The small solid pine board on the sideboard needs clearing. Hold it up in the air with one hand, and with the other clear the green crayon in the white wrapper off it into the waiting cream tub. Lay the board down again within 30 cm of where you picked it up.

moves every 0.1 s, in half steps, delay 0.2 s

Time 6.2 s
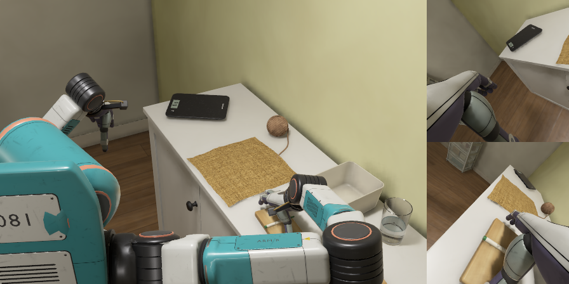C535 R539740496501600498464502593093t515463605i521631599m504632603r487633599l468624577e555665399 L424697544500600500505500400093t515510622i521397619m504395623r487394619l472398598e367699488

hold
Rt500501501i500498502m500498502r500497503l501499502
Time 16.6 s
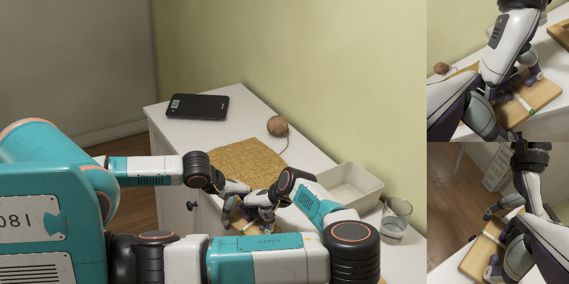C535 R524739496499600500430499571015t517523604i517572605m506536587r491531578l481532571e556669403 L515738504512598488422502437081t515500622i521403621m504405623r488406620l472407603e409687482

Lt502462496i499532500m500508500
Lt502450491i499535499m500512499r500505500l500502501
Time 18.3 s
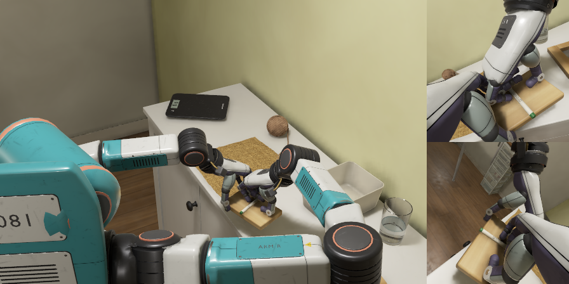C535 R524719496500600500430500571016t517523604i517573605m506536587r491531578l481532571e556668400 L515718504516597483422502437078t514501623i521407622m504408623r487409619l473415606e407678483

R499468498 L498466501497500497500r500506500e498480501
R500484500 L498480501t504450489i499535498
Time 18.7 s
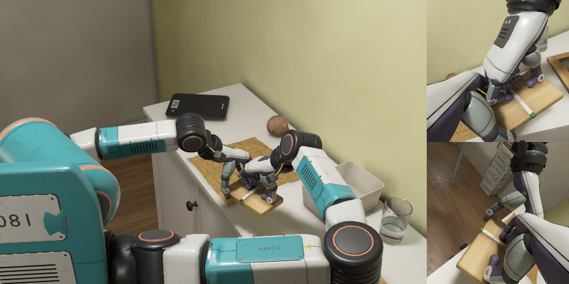C535 R524711495500600500430500571016t517523604i517572605m506536587r491531578l481532571e556668400 L515711504517597482422502437078t514500623i521407622m504408623r487409619l473415606e407672483

Lt503462494i499528500m500507500r501505501
Lt502468496i499525500m500505500
Lt502472497i499523500m501504500r500504500
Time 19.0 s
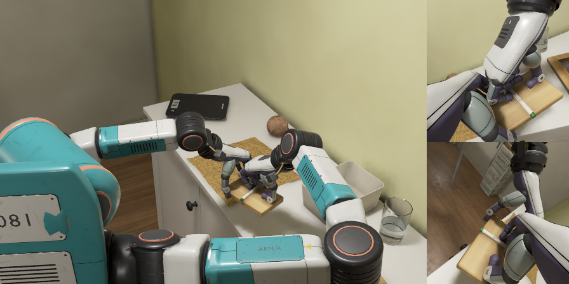C535 R524712495500600500430500571016t517523604i517572605m506536587r491531578l481532571e556668400 L515711504517597482422502437078t515500623i521407622m504407623r488409619l473415606e407672483

Lt502475498i499521501m501503500r500502500
L499496498t502477498
Lt502474498i499522501m500504500r500503500
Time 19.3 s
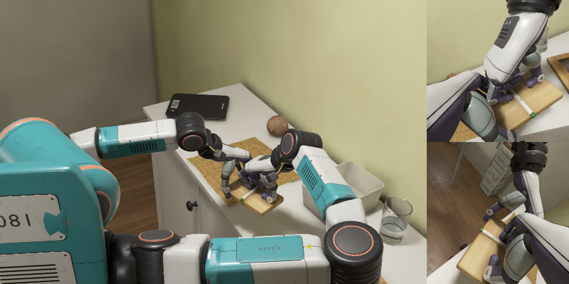C535 R525712495500600500430500571016t517523604i517572605m506536587r491531578l481532571e556668400 L515711504517597482422502437078t515500623i521407622m504407623r487409619l473415606e407672483

Lt502466496i499526500m500507500r500505501
Lt503454491i499533499m500511500r500506501
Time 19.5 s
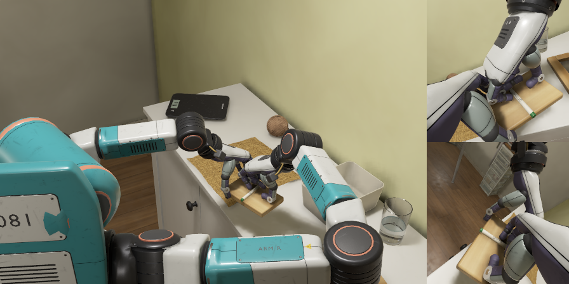C535 R525712495500600500430500571016t517523604i517572605m506536587r491531578l481532571e556668400 L515711504518597482422502437079t515500623i521406622m504407623r487408619l473415606e407672483

Lt504451490i499535499m500512500r501507501
Rt500503499i500497500 Lt504450489r501506500
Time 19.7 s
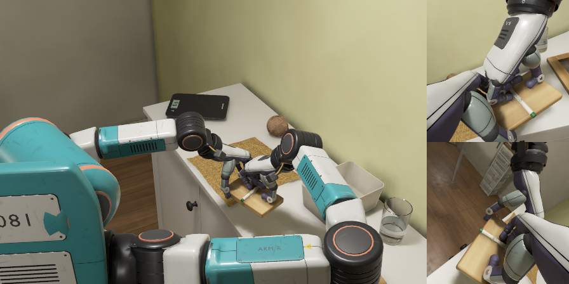C535 R524712495500600500430500571016t517523604i517572605m506536587r491531578l481532571e556668400 L515711504518597482422502437078t515500623i521407622m504407623r487409619l473415606e407672483

Rt500505499i500495500 Lr501505500
Rt500505500 Lt503452490m500510499
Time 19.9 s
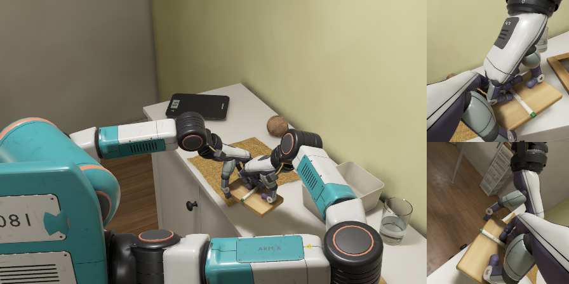C535 R524712495500600500430500571016t517523604i517572605m506536587r491531578l481532571e556668400 L515711504518597482422502437078t515500623i521407622m504408623r487409620l473415606e407672483

Ri500495500 Lt502456492i500533499m501510500
Rt500502500i501495500 Lt502461494i500530500m501508500
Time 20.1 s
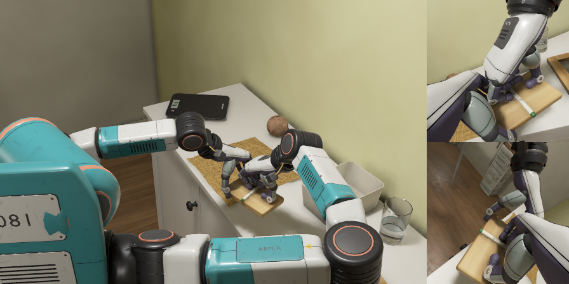C535 R525712495500600500430500571011t517526604i517569605m506536587r491531578l481532571e556668400 L515711504518597482422502437078t516500623i521406622m504407623r487409619l473415606e407672483

Rt500502500 Lt501466495i500527500m501507500r500504500
Rt500502500i501495499 Lt501470497i499525501m500506500
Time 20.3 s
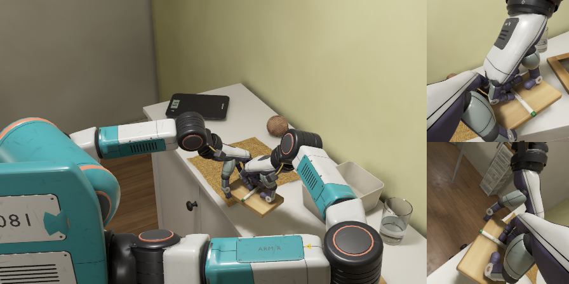C535 R524712495500600500430500571008t517528604i518566605m506536587r491531578l481532571e556668400 L515711504518597482422502437078t515500623i521406622m504407623r488409619l473415606e407672483

Rt500503500i500495499 Lt501473497i499524501m500505500r500503500
Rt500503500i500495499 Lt500474498i499522501m500504500
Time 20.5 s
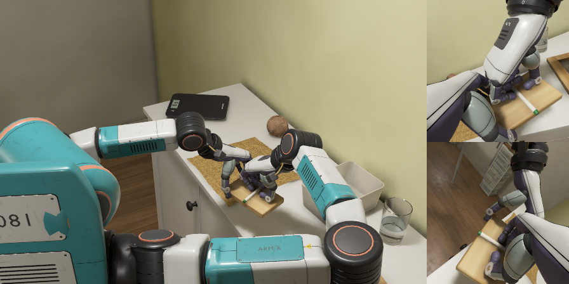C535 R525712495500600500430500571005t517530604i518564605m506536587r491531578l481532571e556668400 L515711504518597482422502437078t515500623i521406622m504407623r488408619l473415606e407672483

Rt500504500i500495499 Lt501472497i499524501m500505500r500504501
Ri501496499 Lt501463495i499528500m500508500r500505501
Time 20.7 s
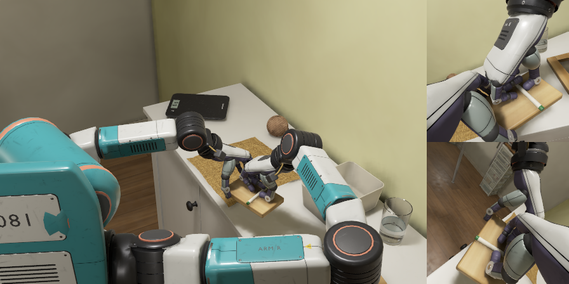C535 R525712495500600500430500571002t517531604i519560604m506536587r491531578l481532571e556668400 L515711504518597482422502437079t515500623i521406622m504407623r488408619l473415606e407672483

Rt500504500i501496499 Lt503454491i499533499m500510500r500506501
Rt500504500i501496499 Lt503451490i499535499m500512500
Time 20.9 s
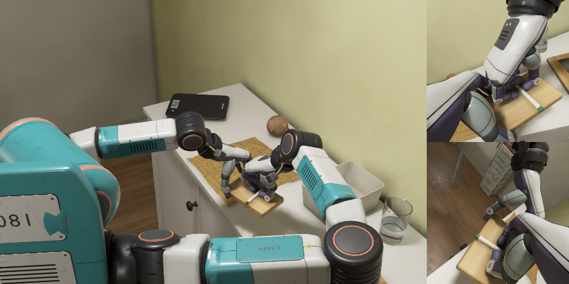C535 R525712495500600500430500571000t517533604i519558604m506536587r491531578l481532571e556668400 L515711504518597482422502437079t515500623i521406622m504407623r487408619l473415606e407672483

Rt500504500
Rt501501499i500500499 Lt503452490m500511499r501505500
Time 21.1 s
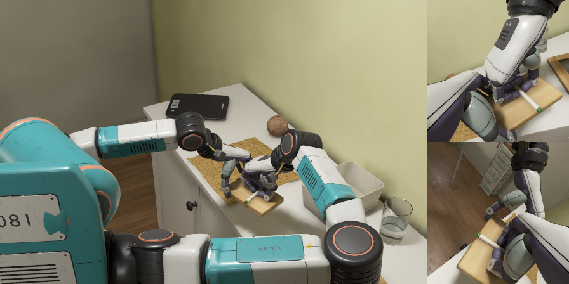C535 R524712495500600500430500571000t517535604i520556603m506536587r491531578l481532571e556668400 L515711504518597482422502437078t515500623i521407622m504407623r487409620l473415606e407672483

Rt501501497i500498498m500499498r500499498l501500498
Ri500497498m500498496r500499496l502499496 Lt503455491i500532499m500510500
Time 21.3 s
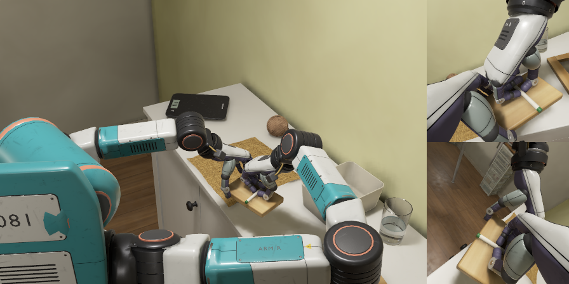C535 R525712495500600500430500571000t517537605i520555603m506536587r491531578l481532571e556668400 L515711504518597482422502437078t515500623i521407622m504408623r487409620l473415606e406672483

Rt500503499m500498496 Lt502458493i500531500m500509500
Rm500498496r500499496l502499496 Lt502462494i500529500m500508500r500505500
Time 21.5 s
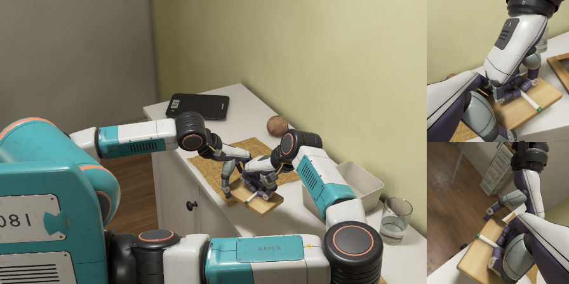C535 R525712495500600500430500571000t518537603i520554602m506536586r492531577l482532570e556668400 L515711504518597481422502437078t515500623i521407622m504407623r488409620l473415606e406672483

R499500498m500498496r500499496l501500497 Lt501466495i499527500m500507500r500504500
Ri501497499m500498496r500499496l501500497 Lt501469496i499525500m500506500
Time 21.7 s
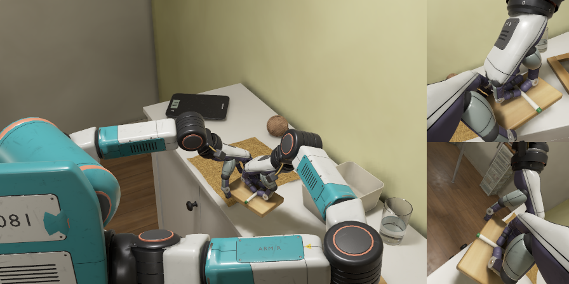C535 R524712495500600500430500571000t518537604i520554602m506535583r492530575l483531567e556668400 L515711504518597481422502437078t515500623i521407622m504407623r488408620l473415606e406672483

R500502500t500503498m500499496r500499496l501500498 Lt501471497i499524501
Rr500499496l501500498 Lm500505500
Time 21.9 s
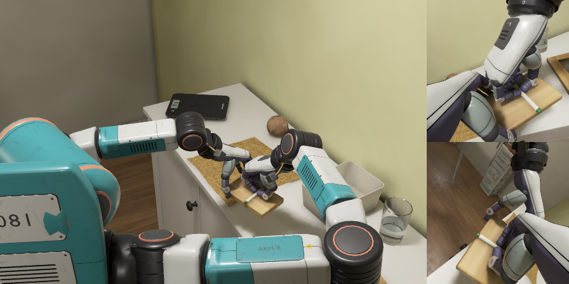C535 R524712495500600500430500571000t518538604i520554602m506533581r492530573l483531565e556668400 L515711504518597482422502437078t515500623i521407622m504407623r488408619l473415606e407672483

Lt501472497
Rm500500498r500500497 Lt501470497m501506500r500505501
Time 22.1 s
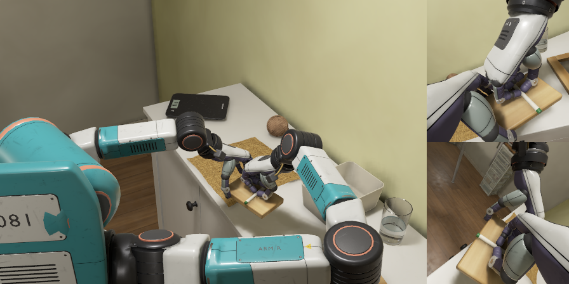C535 R525712495500600500430500571000t518538604i520554603m506533579r492529571l483531563e556668400 L515711504517597482422502437078t515500623i521406622m504407623r487408619l473415606e407672483

Lt502461494i500529500m501509500r500506501
Lt503453491i499533499m501511500r500507501
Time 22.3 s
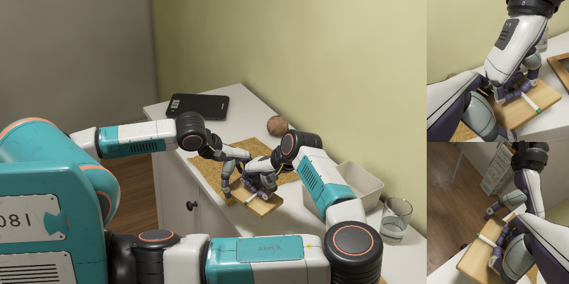C535 R525712496500600500430500571000t518538604i520554603m506533578r492529570l483531562e556668400 L515711504517597482422502437079t515500623i521406622m504407623r487408619l473415606e407672483

Lt503451490i499534499m500512500r500506500
hold
Lt503452490m500511500
Lt503453491
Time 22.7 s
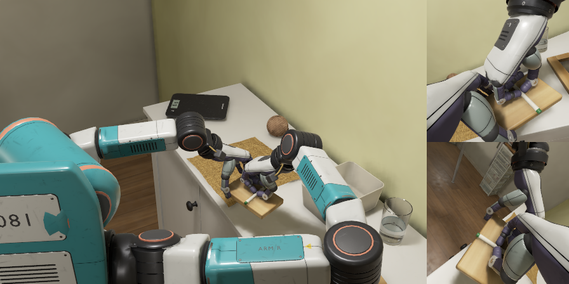C535 R525712496500600500430500571000t518538604i520554603m506533576r492529569l483531561e556668400 L515711504517597482422502437078t515500623i521407622m504408623r487409619l473415606e407672483

Lt502456492i500531499m501510500
Lt502459493i500530500m501509500
Lt502462494i500528500m500508500
Lt502464495i499527500m500507500
R504490494 Lt501466495i499526500r501505501
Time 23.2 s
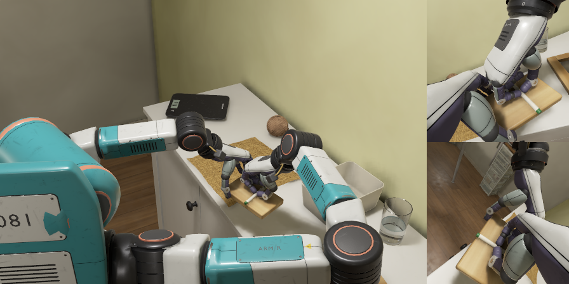C535 R525712495500600500430500571000t518538604i520554603m506533576r492529569l483531561e556668400 L515711504517597482422502437078t515500623i521407622m504407623r487409619l473415606e407672483

R513474489 Lt501466496
R538468492 Lt501467496m500506500
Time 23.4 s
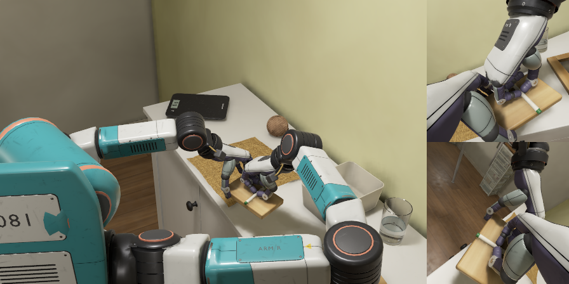C535 R525711495500600500430500571000t518538604i520554603m506533576r492529569l483531561e556668400 L515711504518597482422502437078t515500623i521407622m504407623r487409619l473415606e407672483

R570476502500502500500 Li499525501r500503500
R586488515500510500500 Lt501468496
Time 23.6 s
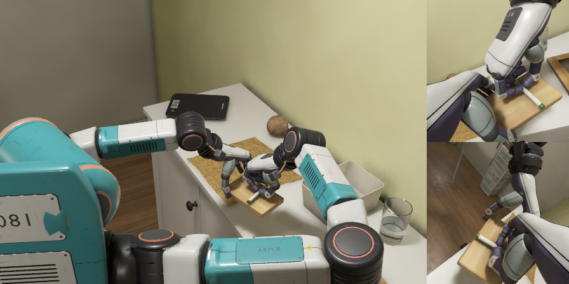C535 R529708494500600500430500571000t518538604i520554603m506533576r492529569l483531561e556667399 L515710504518597482422502437078t515500623i521407622m504407623r488409620l473415606e407672483

R587500524500522500500
R578506527500530500500 Lt502460494i500529500m500509500r500505501
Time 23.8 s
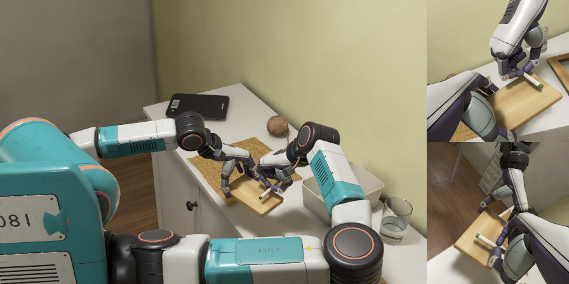C535 R538706496499600500433499574000t518538604i520554603m506533576r492529569l483531561e556667399 L515711504518597482422502437078t515500623i521406622m504407623r487408620l473415606e406672483

R565510528499534498500 Lt502455491i500533499m500511500r500506501
R556510527499536498500 Lt503453490m500512500
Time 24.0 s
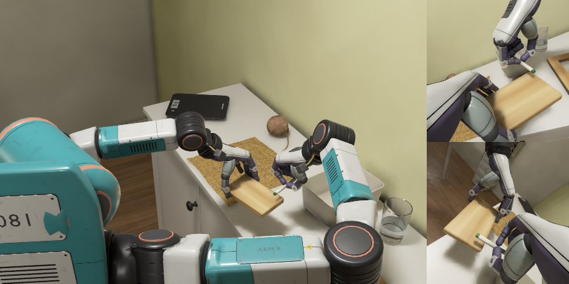C535 R547707499499600500441499581000t518538604i520554603m506533576r492529569l483531561e556668401 L515711504518597482422502437078t515500623i521406622m504407623r487408620l473415606e406672483

R552512527500536500500 Li499533499r500505500
R550512528502536499500 Lt503454491m500511500
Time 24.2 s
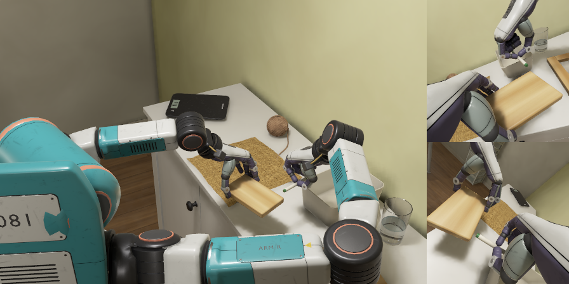C535 R554709502499600500453500588000t518538604i520554603m506533576r492529569l483531561e556668402 L515711504518597481422502437078t515500623i521407622m504407623r487408620l473415606e406672483

R549510526501536497500 Lt502457492i499531499m500510499
R549510526499536498500 Lt502459493i499530500m500509500
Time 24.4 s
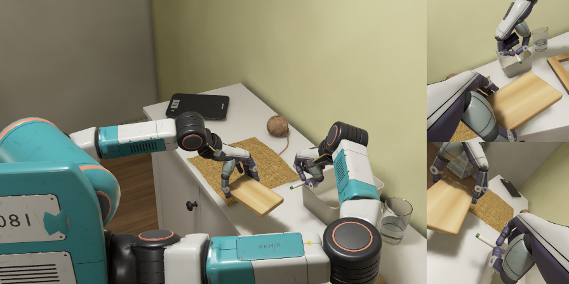C535 R559710505499600500465500594000t518538604i520554603m506533576r492529569l483531561e556668404 L515711504518597482422502437078t515500623i521407622m504407624r487408620l473415606e406672483

R549510526500534500500 Lt502462494i499528500m500508500
R549512526502534499500 Lt501465495i500527500
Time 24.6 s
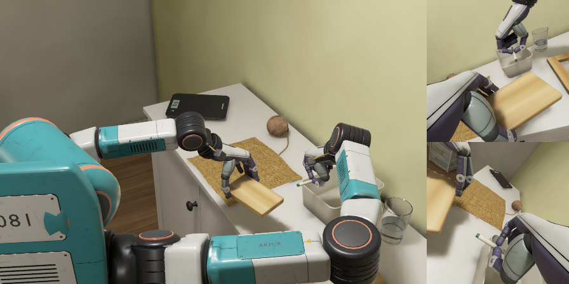C535 R565711508499600500479500598000t518538604i520554603m506533576r492529569l483531561e556669405 L515711504518597482422502437078t515500623i521407622m504407623r487408620l473415606e406672483

R546510525501534497500 Lt501466496i500526501m501507500
R539508521499530498500 Lt501467496r501504500
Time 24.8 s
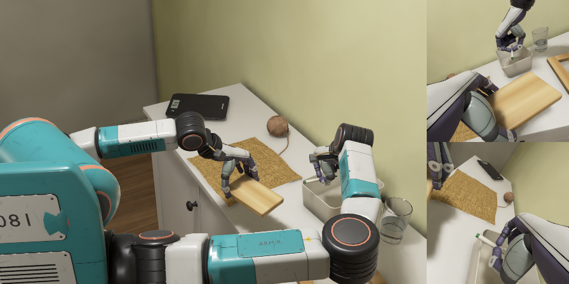C535 R571713511499600500492500600000t518538604i520554603m506533576r492529569l483531561e557670408 L515711504518597481422502437078t515500623i521406622m504407623r487408620l473415606e406672483

R530506516500522500500 Lt501468496i499525501
R518504508502514499500 Lm500507500
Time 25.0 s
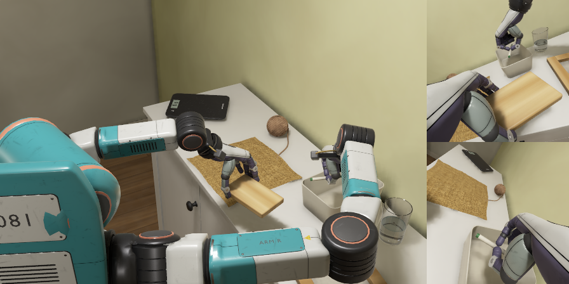C535 R575714513500600500504500600000t518538604i520554603m506533576r492529569l483531561e557671410 L515711504518597482422502437078t515500623i521406622m504407623r487408620l473415606e406672483

R507500501 Lt501464495i499527500m500508500r500505501
Lt502461494i499529500m500509500r500506501
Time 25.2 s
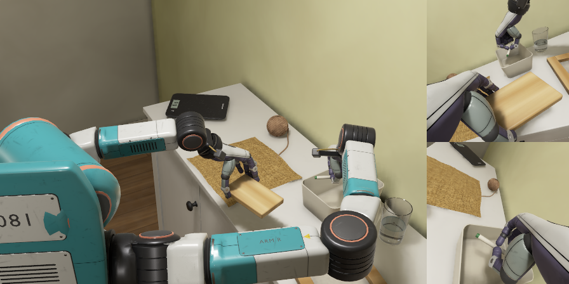C535 R578715514499600500509500600000t518538604i520554603m506533576r492529569l483531561e557672411 L515711504518597481422502437078t515500623i521406622m504407623r488408619l473415606e406672483

Lt503454491i499532499m500511500r500507501
Li499532499r500505500
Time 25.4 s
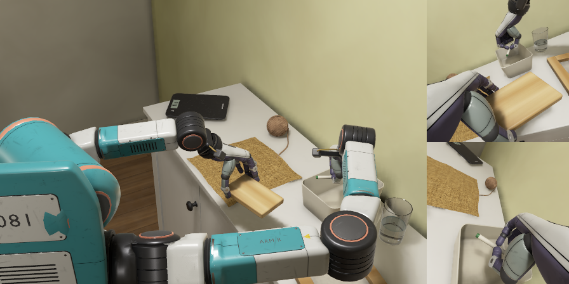C535 R578715514500600500510500600000t518538604i520554603m506533576r492529569l483531561e557672411 L515711504518597482422502437078t515500623i521407622m504407623r488408620l473415606e407672483

R496510500
R490528497 Lt502457492i499531499m500510499
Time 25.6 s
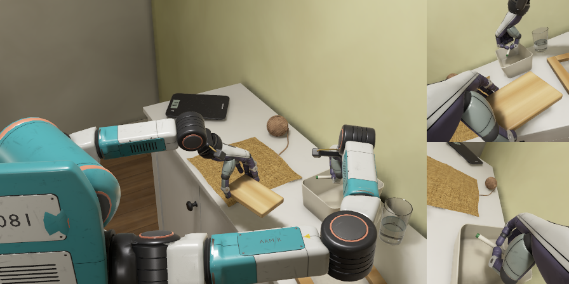C535 R578715514500600500510500600000t518538604i520554603m506533576r492529569l483531561e557672411 L515711504518597481422502437078t515500623i521407622m504407624r487409620l473415606e406672483

R490552497500498500500 Lt502459493i500529500m500509500
R495570498 Lt502461494
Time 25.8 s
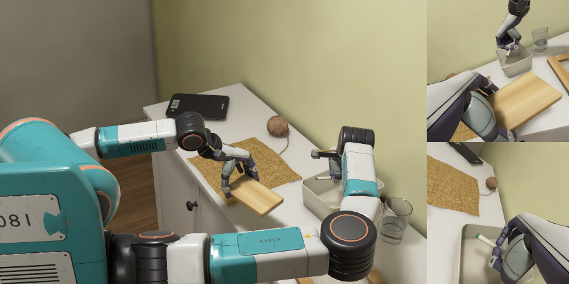C535 R577718514500600500510500600000t518538604i520554603m506533576r492529569l483531561e557671411 L515711504518597481422502437078t515500623i521407622m504407623r487409620l473415606e407672483

R497580499 Lt502463495i500527500m500508500
R500580500 Lt501465495i499526500m500507500
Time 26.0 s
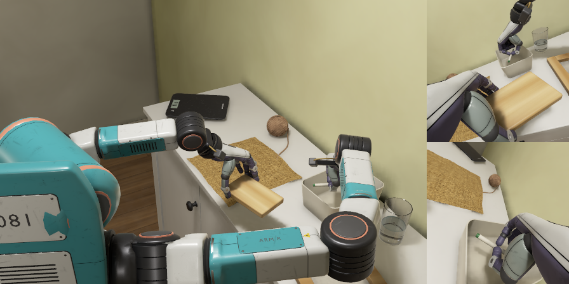C535 R576725514500600500509500600000t518538604i520554603m506533576r492529569l483531561e557672411 L515711504518597481422502437078t515500623i521407622m504407623r487408620l473415606e407672483

R500566500 Lt501466495
R499546498 Lt501466496
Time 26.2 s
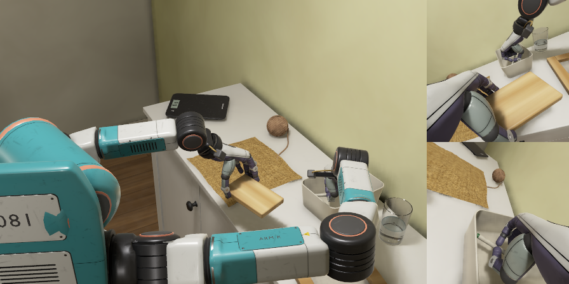C535 R576735514500600500509500600000t518538604i520554603m506533576r492529569l483531561e557673412 L515711504518597481422502437078t515500623i521407622m504407623r487408620l473415606e406672483

R499528498 Li499525501
Lt501467496
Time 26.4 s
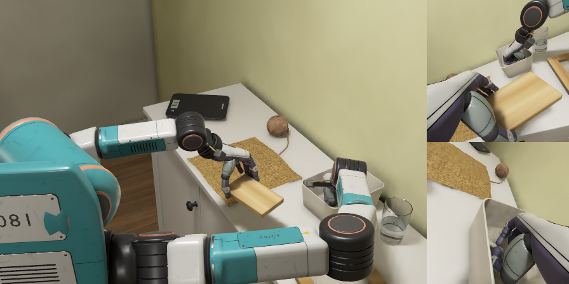C535 R576740514500600500509500600000t518538604i520554603m506533576r492529569l483531561e557674413 L515711504518597481422502437078t515500623i521407622m504407623r487409620l473415606e406672483

hold
hold
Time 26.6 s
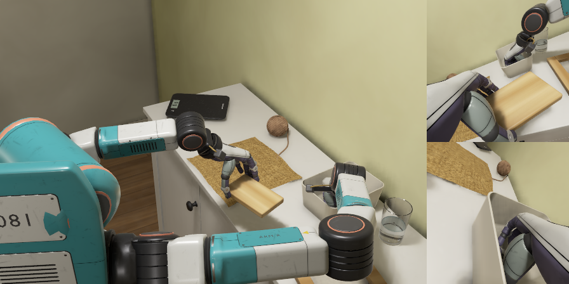C535 R576742514500600500509500600000t518538604i520554603m506533576r492529569l483531561e557674413 L515711504518597482422502437078t515500623i521406622m504407623r487409620l473415606e407672483

Rt500501499i500498499 L500500500t502463494i500527500m501508500
Rt501500500i500500499r500500499l500500499 L500502500t502456492i500531500m501510500r501506501
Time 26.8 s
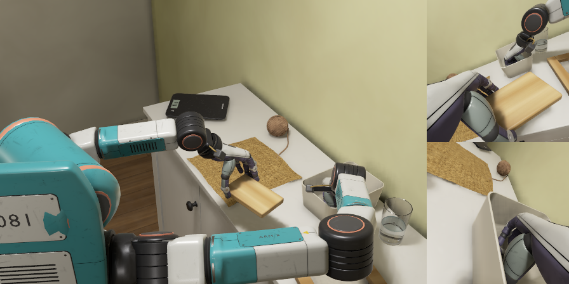C535 R576742514500600500509500600000t518538604i520554603m506533576r492529569l483531561e557674413 L515711504518597481422502437078t515500623i521406622m504407623r487409620l473415606e407672483

Rt500499500i500501500r500500499l499500500 L500504500t502454491i500532499m501511500
Rr500500501l500500501 L499504498t502455491
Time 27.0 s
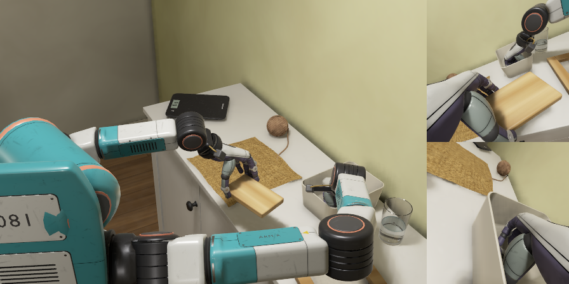C535 R576742514500600500509500600000t518538604i520554603m506533576r492529569l483531561e557674413 L515711504518597481422502437078t515500623i521406622m504407623r487408620l473415606e407672483

Rt500498500i500501501r500500501l500500501 L497504499r500505500
R500496500t500498500i500502501 L498508501t502458493i499530500m500510500
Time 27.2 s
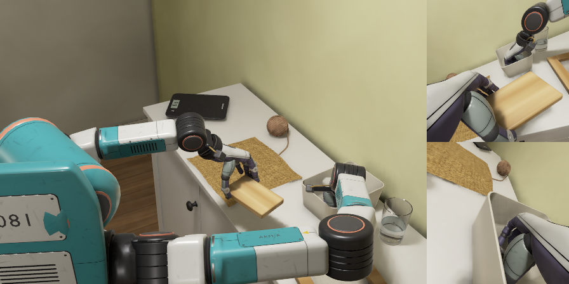C535 R576742514500600500509500600000t518537604i520555603m506533576r492529569l482531561e557674413 L515712504518597481422502437078t515500623i522407622m504407624r488408620l473415606e407673483

R500478500t500495501i500505502m500500501 L500522500t502460493i499529500m499509500r500504500
R499454498t500493501i499509502m500501505r500501503l500501502 L499538498501500502500t502462494i499528500r500505501
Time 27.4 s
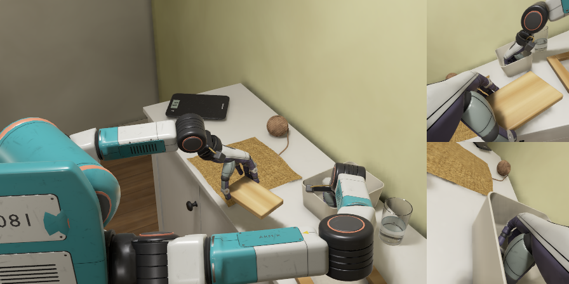C535 R576741514500600500509500600000t518536604i520555603m506533576r492529570l483531562e557674413 L515713504518597481422502437078t515500623i522407622m505407624r488408620l473415606e406673483

R499426498t499495501i498507501m500502508 L499550498503500501500t502464495i499527500m500508500
R499408498t499499499m500503508r499501503l500500502 L501558497503500501500t502465495i499526500
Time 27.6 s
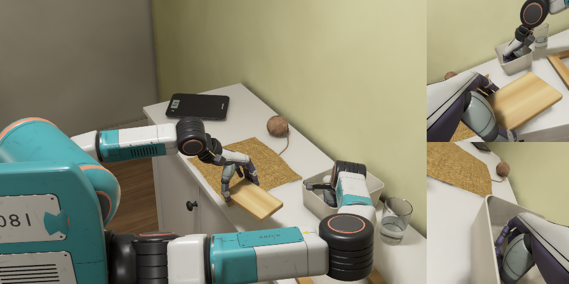C535 R576737514500600500509500600000t518533605i520559605m506533578r492529571l482531562e557673412 L515717504517597482422502437078t515500623i521406622m504407624r488408620l473415606e406675483

R499400496r499501505l500501506e501496491 L499564498503500503500t502466496r500503500e504524499
R498398490r499501505l500501506 L499562498
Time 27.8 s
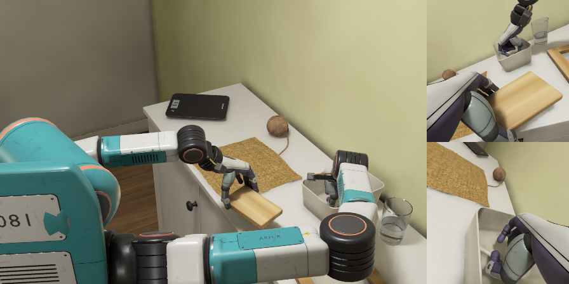C535 R576727514500600500509500600004t517530605i519563605m506534583r492530573l482531563e557671411 L515723504516597483422502437078t515500623i521406622m504407624r488408620l473415606e407679483

R497404477m500501502r500501503l500501506 L500550500
R496414467r500501501l500501502 L500538500t502467496i499525501m500507500
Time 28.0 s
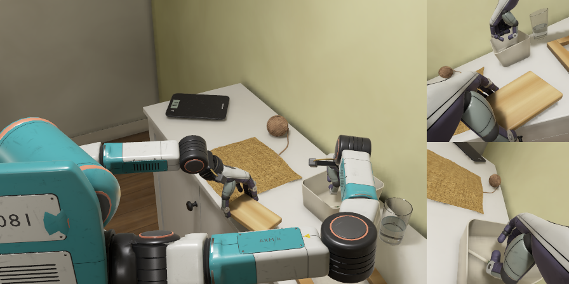C535 R576716513500600501509499600003t517531604i518564605m506536585r491530576l482532567e557671409 L515731504516597484422502437078t515500623i521407621m504407624r488408620l473415606e407681483

R496430469l500501502 L499526498r500504500e501530497
R497452477 L499518498t502461494i499528500m500509500r500505500e501530497
